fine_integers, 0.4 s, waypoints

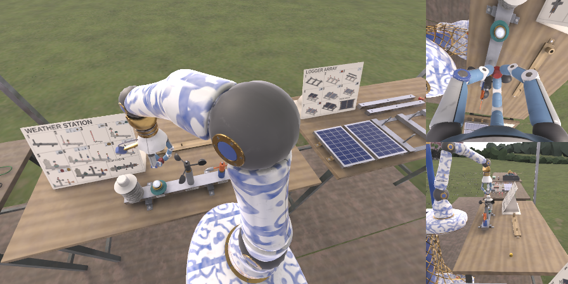R 385 232 255, 1 1 -100, 97 -25 0, 14, tips 0 -15 146, 12 7 146, -14 8 146. Base. Head -14 50. Camera 14 132 757, 62 -16 -77, -25 -97 0
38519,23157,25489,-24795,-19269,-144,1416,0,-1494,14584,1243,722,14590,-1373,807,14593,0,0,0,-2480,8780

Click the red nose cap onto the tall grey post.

37981,15236,24720,-25966,-17772,-39,20,0,-279,13977,-294,-118,13682,116,-107,13682,1,-7,0,-2454,8786
